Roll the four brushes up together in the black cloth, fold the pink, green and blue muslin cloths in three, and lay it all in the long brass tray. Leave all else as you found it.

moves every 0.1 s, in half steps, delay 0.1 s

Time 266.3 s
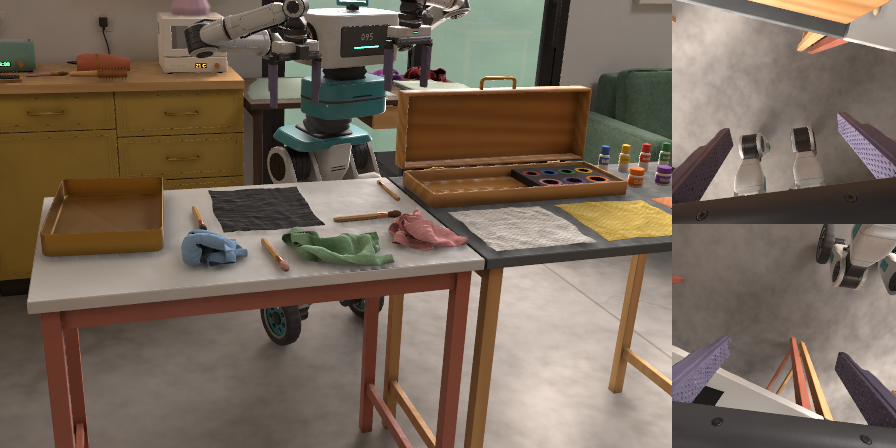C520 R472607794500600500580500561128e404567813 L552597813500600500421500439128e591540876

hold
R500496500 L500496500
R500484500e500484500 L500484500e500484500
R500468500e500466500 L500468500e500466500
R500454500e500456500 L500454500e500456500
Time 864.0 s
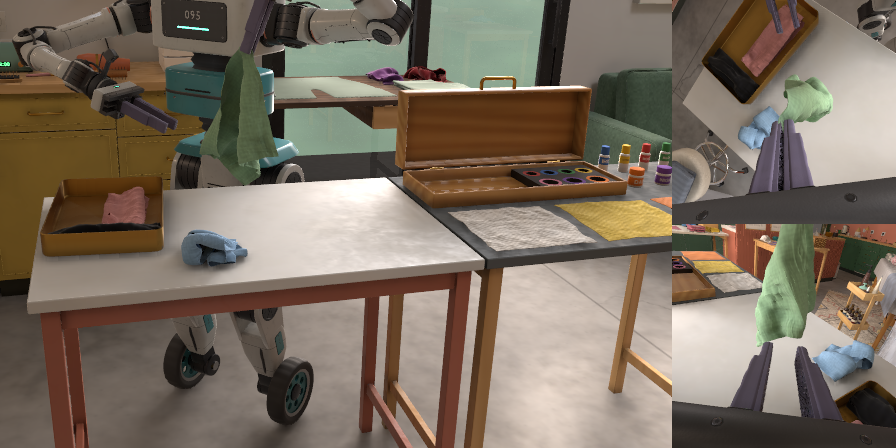C520 R407600686587534463461500408028e301569769 L452554666466594493544522587002e529538692

L502500499496514499500
L502500499495518497500
L502500499493518498500
L502500499494516500500
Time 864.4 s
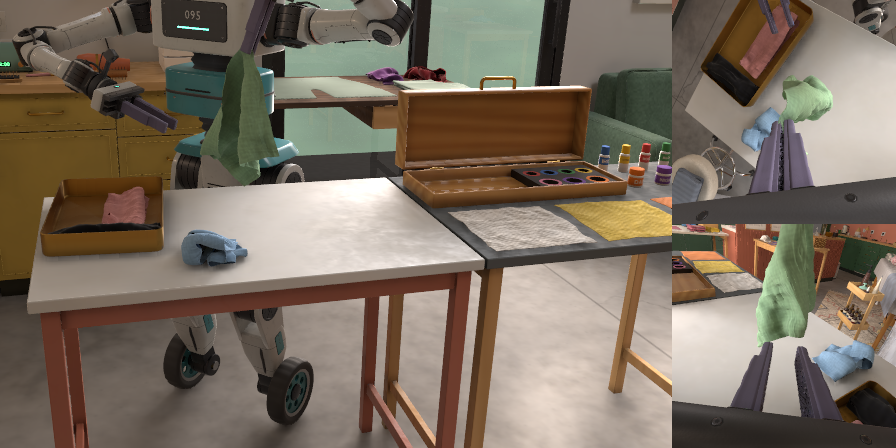C520 R407600686587534463461500408028e301569769 L453554666467594493553524581002e529538692

L504500499494518500500
L504500499491524498500
L504500499489530497500
L502500501489534497500
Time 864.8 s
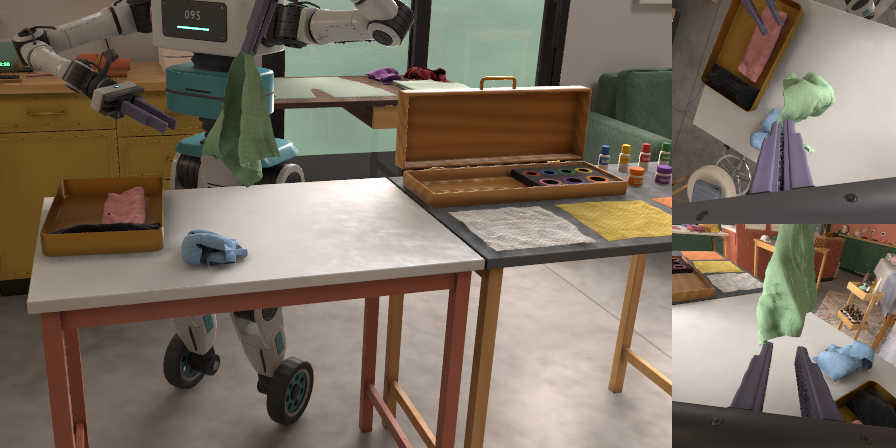C520 R407600686587534463461500408028e301569769 L454554665466594493565529570002e530539692

L502500499489534497500
L504500499489534497500
L504500499489534497500
L504500499487534497500
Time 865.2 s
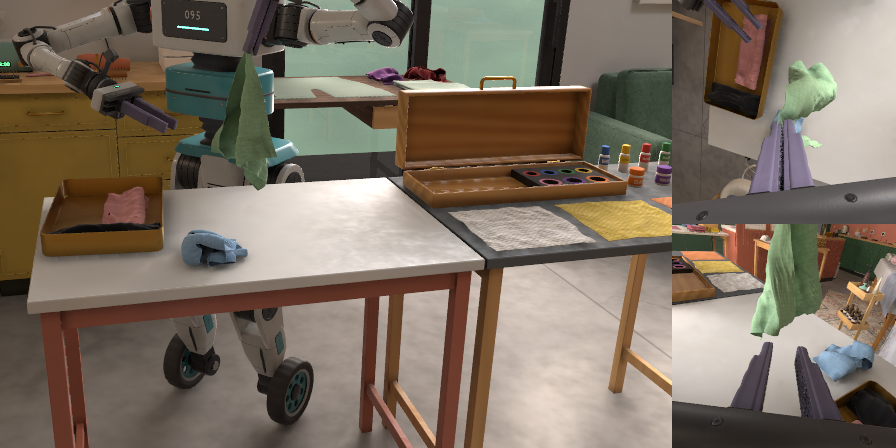C520 R407600686587534463461500408028e301569769 L454554665467594493582532548002e529539692

L502500499487534499500
L504500501489534499500
L504500501489534497500
L504500499487532497500
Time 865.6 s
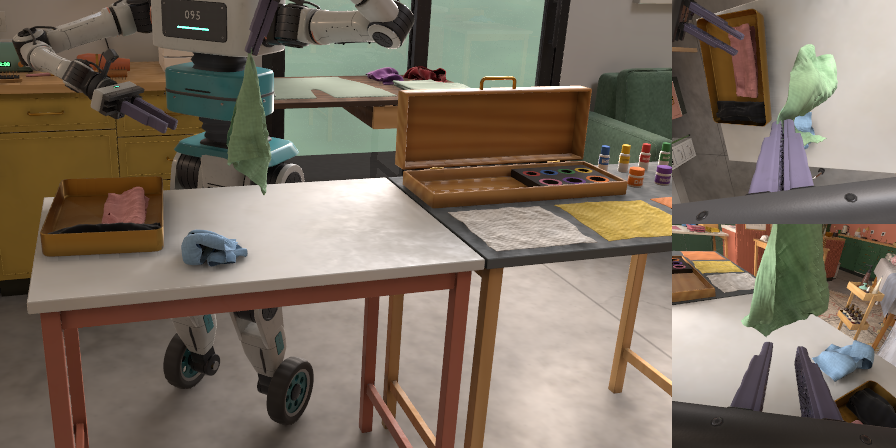C520 R407600686587534463461500408028e301569769 L455554665466594494591534522002e530540692

L502500499487532497500
L504500499489534497500
L504500499489534497500
L502500499487534499500
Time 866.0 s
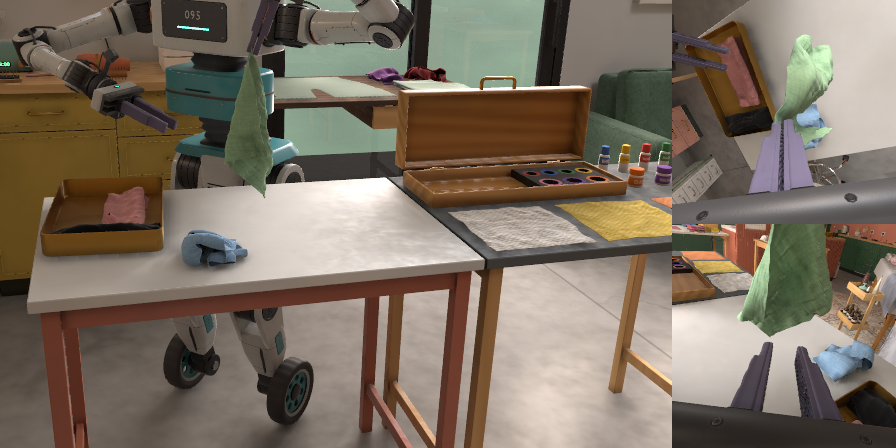C520 R407600686587534463461500408028e301569769 L456554665467594493594533495002e530540692

L504500499487534499500
L504500499489534497500e503498503
L504500499489532497500
L502498499489526499500
